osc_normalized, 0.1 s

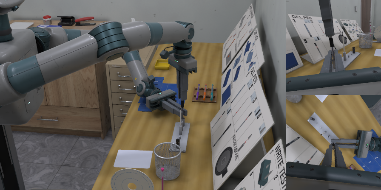R 690 68 141, 0 0 -100, -54 84 0, 10. L 690 68 65, 63 -78 -1, -78 -63 0, 10. Base. Camera 688 -1250 828, -10 88 -46, 99 9 -4

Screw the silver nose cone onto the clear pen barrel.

[0.000, 0.000, 0.000, 0.000, -0.002, -0.346, 0.99, 0.000, 0.000, 0.000, 0.000, 0.000, 0.000, 1.00, 0.000, 0.000, 0.000]
